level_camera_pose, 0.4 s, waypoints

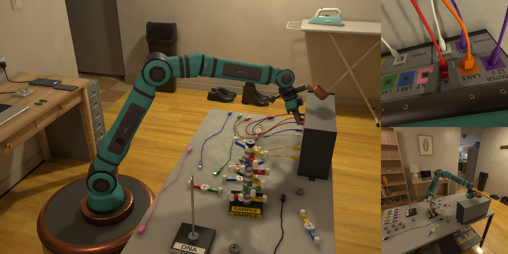R 480 776 1432, 40 90 -14, 31 0 95, 15. Base. Camera 897, -1 49 87, 100 2 0
R620694608540590486531500595015 B500500500

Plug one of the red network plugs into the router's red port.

R620694608541590486532500595025
